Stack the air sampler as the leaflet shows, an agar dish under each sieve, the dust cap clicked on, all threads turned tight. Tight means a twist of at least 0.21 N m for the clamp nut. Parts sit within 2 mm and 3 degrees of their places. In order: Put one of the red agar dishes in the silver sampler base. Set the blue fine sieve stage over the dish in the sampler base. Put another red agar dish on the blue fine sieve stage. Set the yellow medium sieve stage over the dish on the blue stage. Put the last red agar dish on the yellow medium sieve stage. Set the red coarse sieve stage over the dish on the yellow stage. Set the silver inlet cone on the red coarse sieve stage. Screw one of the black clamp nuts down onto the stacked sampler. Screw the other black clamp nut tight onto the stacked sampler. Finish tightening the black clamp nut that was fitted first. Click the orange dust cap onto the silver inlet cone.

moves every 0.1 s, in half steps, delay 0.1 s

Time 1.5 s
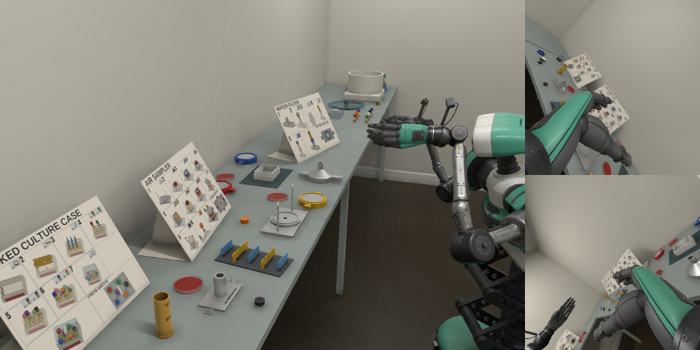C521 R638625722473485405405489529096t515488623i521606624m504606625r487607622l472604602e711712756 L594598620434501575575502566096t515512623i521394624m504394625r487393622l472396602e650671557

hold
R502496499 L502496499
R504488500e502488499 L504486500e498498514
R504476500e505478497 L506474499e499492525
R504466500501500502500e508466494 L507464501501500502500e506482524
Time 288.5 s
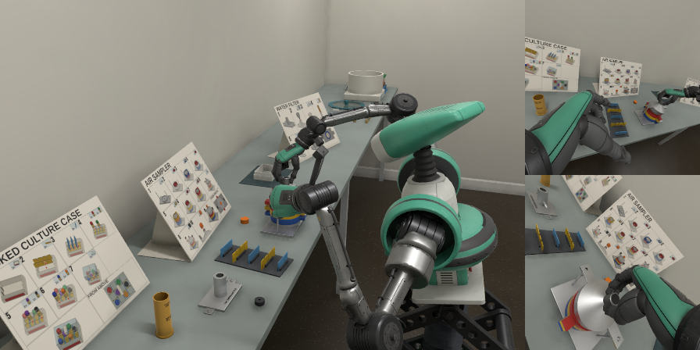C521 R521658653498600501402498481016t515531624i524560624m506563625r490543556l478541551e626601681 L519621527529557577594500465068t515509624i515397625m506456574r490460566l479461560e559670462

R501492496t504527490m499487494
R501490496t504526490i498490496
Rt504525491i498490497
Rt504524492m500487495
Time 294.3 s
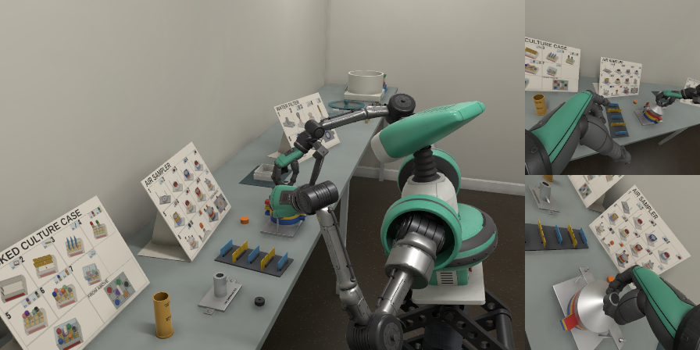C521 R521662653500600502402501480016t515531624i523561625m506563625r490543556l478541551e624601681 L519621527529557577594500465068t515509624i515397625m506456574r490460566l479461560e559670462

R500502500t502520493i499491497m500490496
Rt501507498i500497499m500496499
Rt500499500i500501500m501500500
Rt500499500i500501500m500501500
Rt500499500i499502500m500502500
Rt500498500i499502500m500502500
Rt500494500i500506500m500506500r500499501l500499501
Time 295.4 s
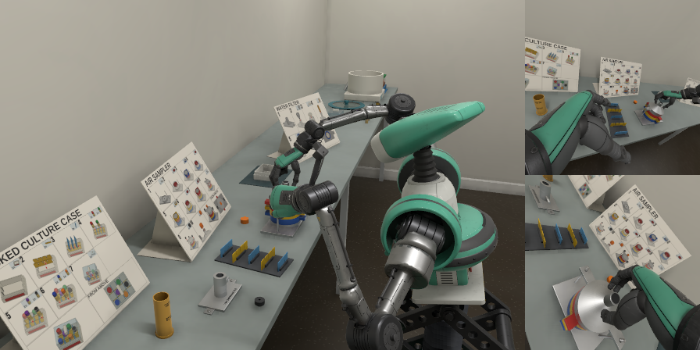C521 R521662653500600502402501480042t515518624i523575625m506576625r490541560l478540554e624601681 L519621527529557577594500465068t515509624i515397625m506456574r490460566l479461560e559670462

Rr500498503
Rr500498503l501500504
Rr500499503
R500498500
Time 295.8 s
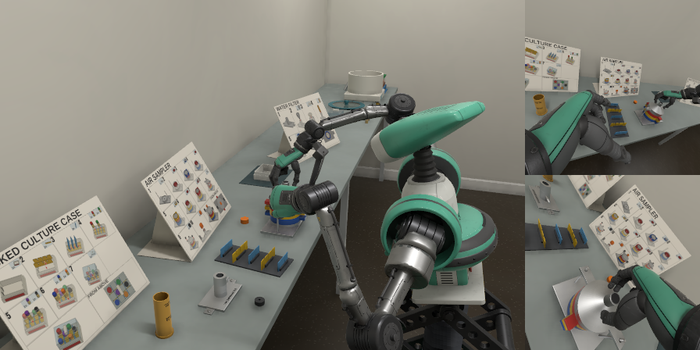C521 R521662653500600502402501480043t515517624i524576625m506576625r490539564l479539559e624601681 L519621527529557577594500465068t515509624i515397625m506456574r490460566l479461560e559670462

R500494500r500501501
R500488500r500501501
R503480499
R503472499
R501460498
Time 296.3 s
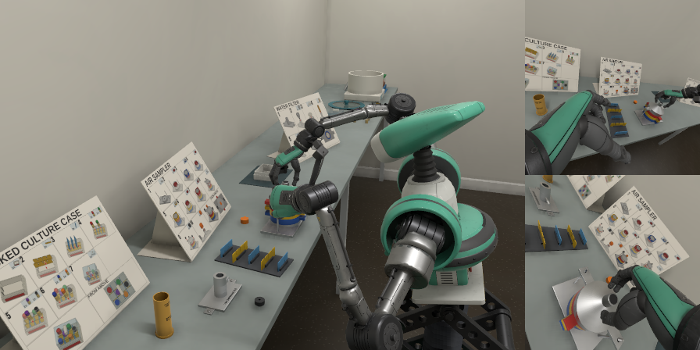C521 R521659653500600502402501480043t515517624i524576625m506576625r491540565l479539560e625600681 L519621527529557577594500465068t515509624i515397625m506456574r490460566l479461560e559670462

R503454499498500499500
R516470505491504499500
R532490514480510501500
R546500518474514502500
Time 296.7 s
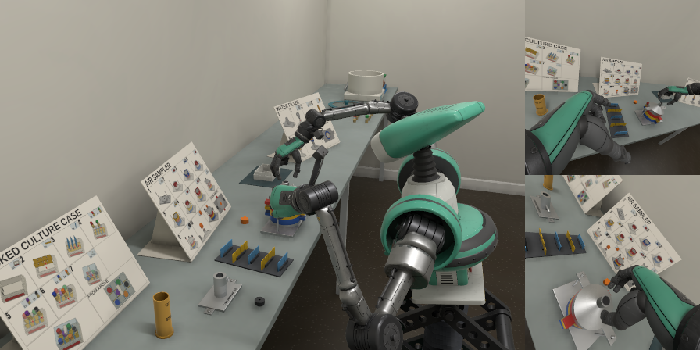C521 R523652653500600500402500481043t515517624i524576625m506576625r491540565l479539560e627600681 L518621527529557577594500465068t515509624i515397625m506456574r490460566l479461560e559670462

R553502521470516502500
R558504521467516502500
R559506520467518502500
R557504519468518501500
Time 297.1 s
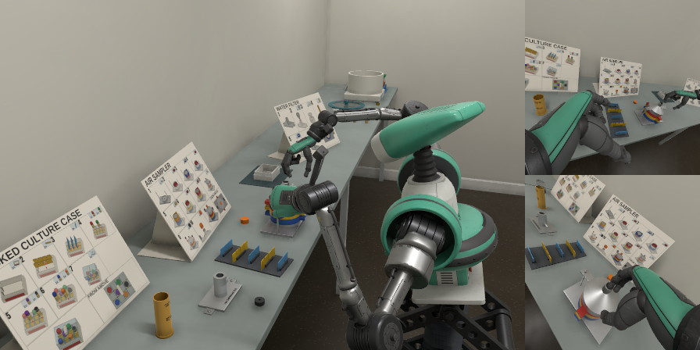C521 R535653656496597475400494495043t515517624i524576625m506576625r491540565l479539560e644616689 L519621527529557577594500465068t515509624i515397625m506456574r490460566l479461560e559670462

R556504520468516501500
R557506519466516501500
R558508517466516501500
R558508517468516501500
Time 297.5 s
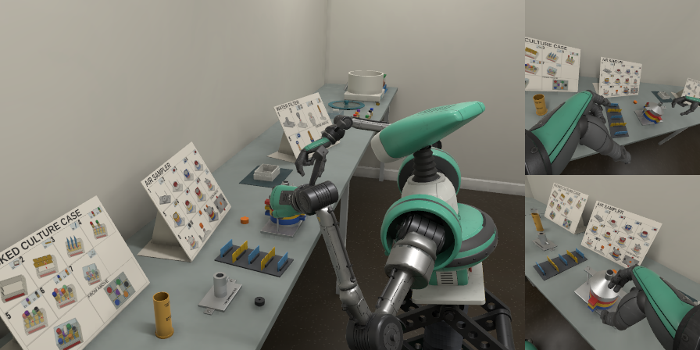C521 R545653658490589456401493507044t515517624i524576625m506576625r491540565l479539560e654635692 L519621527529557577594500465068t515509624i515397625m506456574r490460566l479461560e559670462

R558508517468516501500
R558506517468516501500
R558508517468516501500
R558508517468516501500e530582448
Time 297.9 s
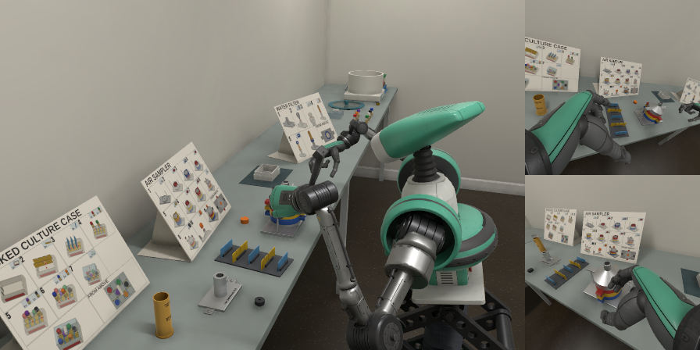C521 R556654661482576438402494521044t515517624i524576625m506576625r491540565l479539560e660666686 L519621527529557577594500465068t515509624i515397625m506456574r490460566l479461560e559670462

R556508517468514501500e531568446
R546506514476512501500
R532504509483508501500
R517502507491504499500
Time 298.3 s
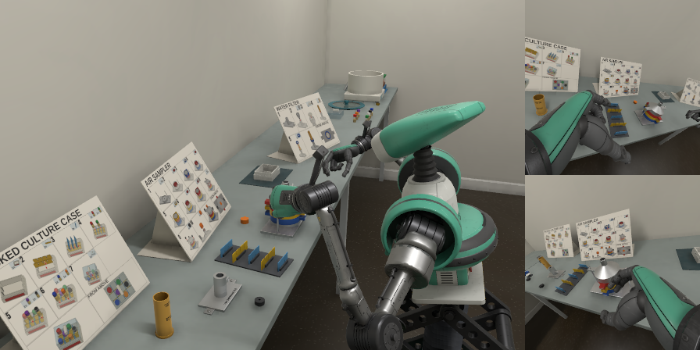C521 R567655663473560425406498533044t515517624i524576625m506576625r491540565l479539560e665682675 L519621527529557577594500465068t515509624i515397625m506456574r490460566l479461560e559670462

hold
hold
hold
hold
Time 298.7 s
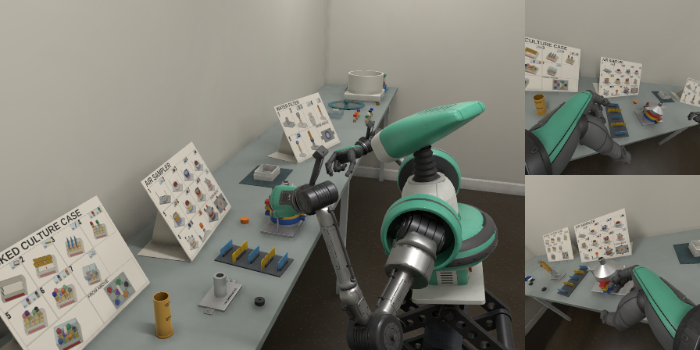C521 R569655664471557423406500535044t515517624i524576625m506576625r491540565l479539560e666684673 L519621527529557577594500465068t515509624i515397625m506456574r490460566l479461560e559670462

hold
R501492498 L503492499
R501478498e494490498 L503478499e503480499
R503466499501500503500e493476496 L503466499e507466500
R503454499e496464495 L504454498501500503500e510456499
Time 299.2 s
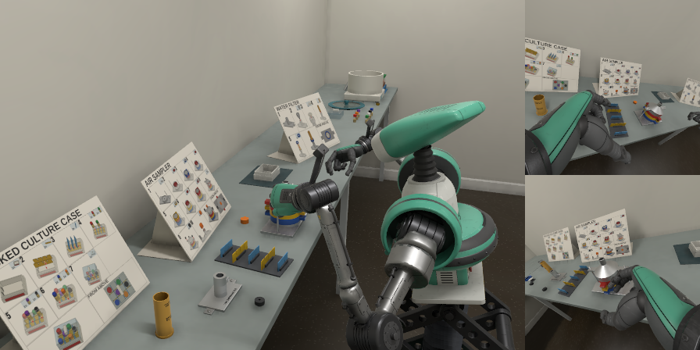C521 R569653664472557423406500535043t515517624i524576625m506576625r491540565l479539560e665683673 L519619527529557577594500465068t515509624i515397625m506456574r490460566l479461560e559669462

R503450499e494460501 L504450498e509450497
R502450501e494456501 L501450498e508448496
R500456500e497458501 L499454502e509450497
R500462500e499460497 L499460502e510456499
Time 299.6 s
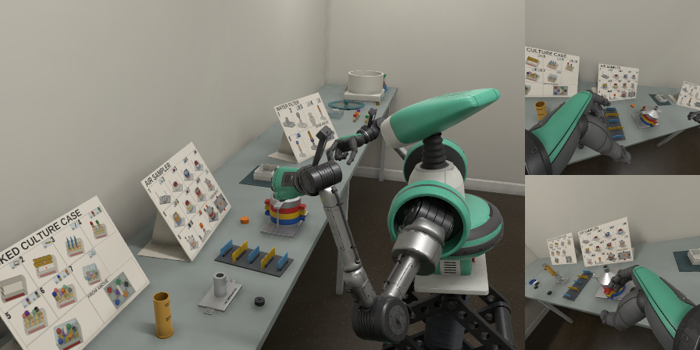C521 R570642664471557423406499535044t515517624i524576625m506576625r491540565l479539560e664674673 L520608527528557577594501465068t515509624i515397625m506456574r490460566l479461560e561658461

R500462500e501458498 L500462500e510458499
R500460500e501458498 L500460500e508456498
R500458500e500458500 L500458500e508454498
R499460502e501458498 L500460500e507458500
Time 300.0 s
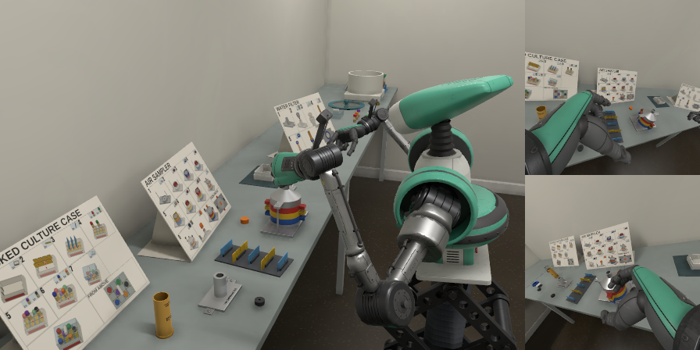C521 R570634663471557423406499535044t515517624i524576625m506576625r491540565l479539560e664665672 L519599527528557577594501465068t515509624i515397625m506456574r490460566l479461560e562648461

R499462502e501458498 L499462502e507458500
R500460500e499460497 L499462502e507456500
R500462500e499460497 L498462499e507456500
R500462500e501458498 L498460499e506456499
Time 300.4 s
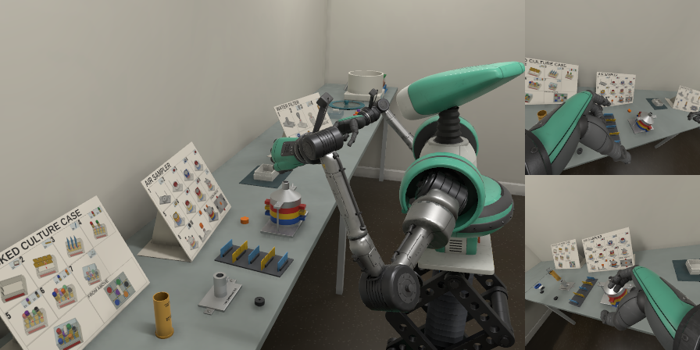C521 R570625664471557423406499535044t515517624i524576625m506576625r491540565l479539560e664656672 L519590527528557577594501465068t515509624i515397625m506456574r490460566l479461560e564638460

R500462500e500458500 L499460502e506456499
R499464502e498462499 L499464502e504460501
R499464502499500497500e497462498 L499466502498500499500e504462501
R500466500e499464494 L497468501e506462502
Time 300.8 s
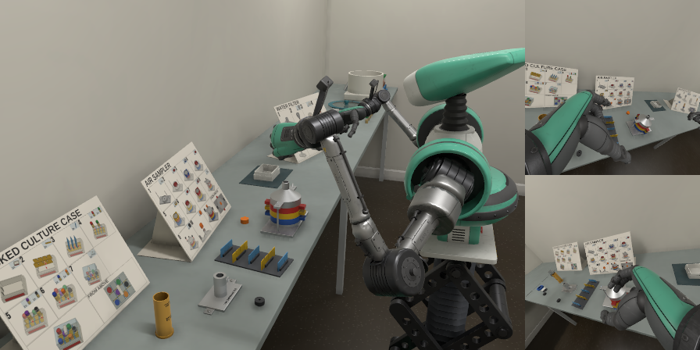C521 R569616664471557423406499535044t515517624i524576625m506576625r491540565l479539560e664646672 L519581527528557577594501465068t515509624i515397625m506456574r490460566l479461560e565627460

R500474500e502468489 L498474499e508470503
R500488500e501484491 L500488500501500498500
hold
L499500502
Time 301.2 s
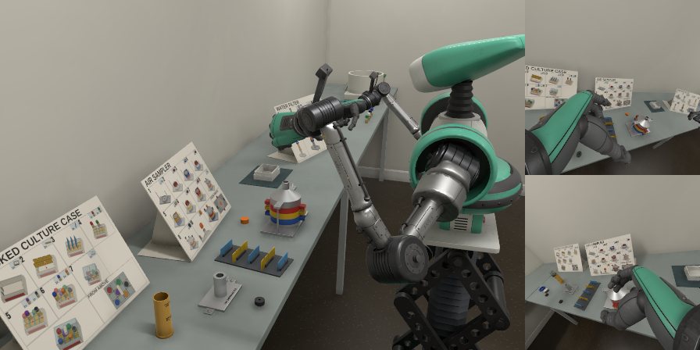C521 R569611664472557423406500535044t515517624i524576625m506576625r491540565l479539560e664641670 L519577527529557577594500465068t515509624i515397625m506456574r490460566l479461560e566623461

hold
hold
R500498500
B501502503
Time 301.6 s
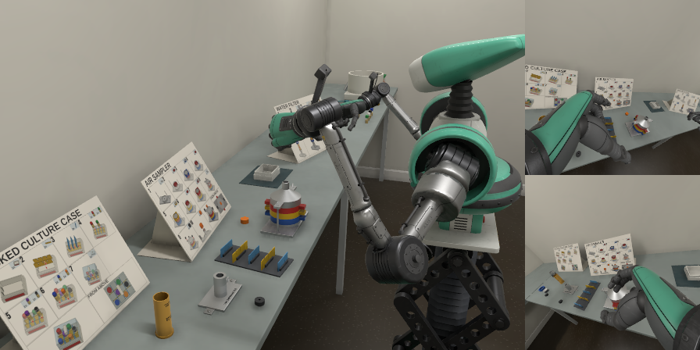C521 R569612664472557423406500535044t515517624i524576625m506576625r491540565l479539560e664642670 L518577527529557577594500465068t515509624i515397625m506456574r490460566l479461560e566623461

B506509510
B512519522
B518529533
B523538544
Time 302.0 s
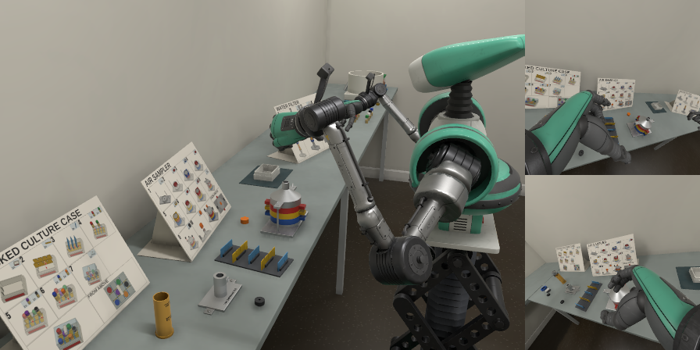C521 R561612658475557422405500530044t515517624i524576625m506576625r491540565l479539560e651642667 L517576520525558578595500469068t515509624i515397625m506456574r490460566l479461560e566623452

B527546552
B530552558
R501496496 B531556562
B532557565
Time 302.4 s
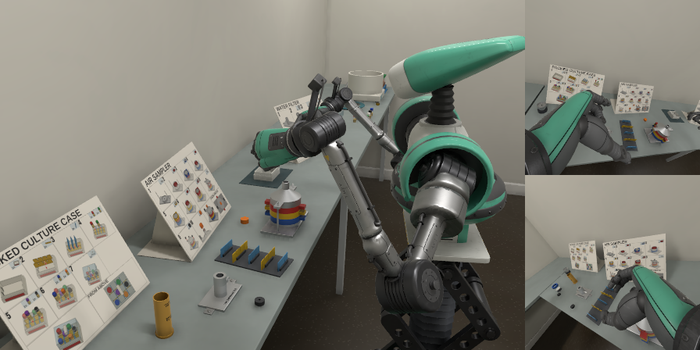C521 R528612629488557419401500515044t515517624i524576625m506576625r491540565l479539560e615642652 L506577485513557581599500485068t515509624i515397625m506456574r490460566l479461560e567623426

B532557565
B532555563
B529551558
B526545551
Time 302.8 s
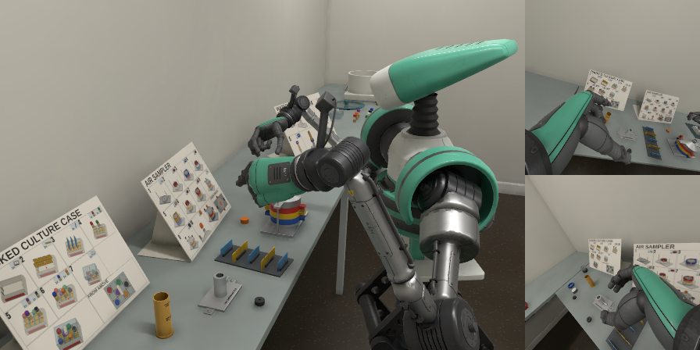C521 R500612594502557418400500498044t515517624i524576625m506576625r491540565l479539560e586642635 L502577448499557582600499501068t515509624i515397625m506456574r490460566l479461560e571623404

B522537543
B517528533
B512519522
B506509510
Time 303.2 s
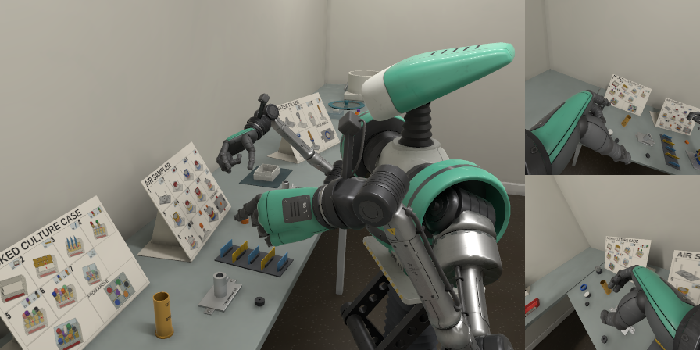C521 R482611563513558419401500485043t515517624i524576625m506576625r491540565l479539560e562642616 L504578418488557581599499515068t515509624i515397625m506456574r490460566l479461560e578623385

hold
hold
L504496507
hold
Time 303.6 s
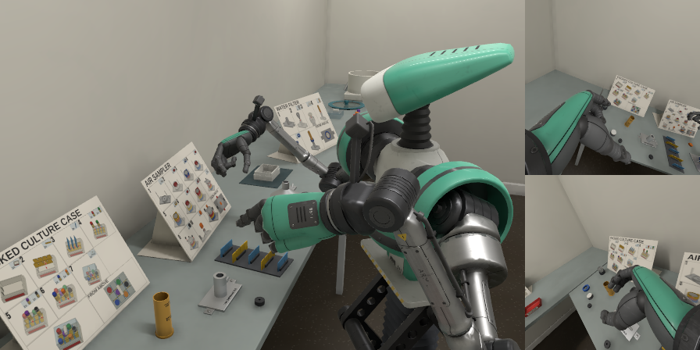C521 R481612560514557419401500483044t515517624i524576625m506576625r491540565l479539560e559642613 L505577416487557581599500516068t515509624i515397625m506456574r490460566l479461560e579623382

hold
hold
hold
hold
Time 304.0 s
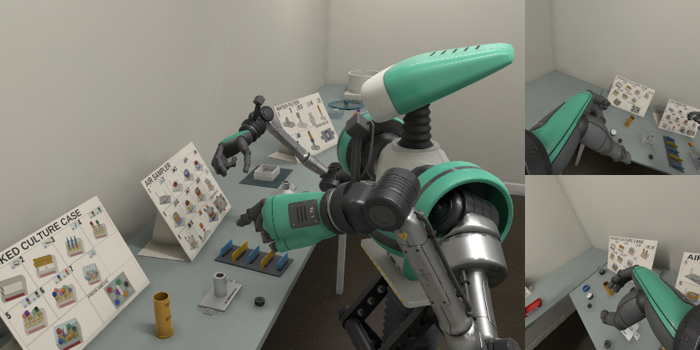C521 R480612559514557419401500483043t515517624i524576625m506576625r491540565l479539560e559642613 L505577415487557581599500516068t515509624i515397625m506456574r490460566l479461560e579623382

E501501
E510515
E527540
E544565
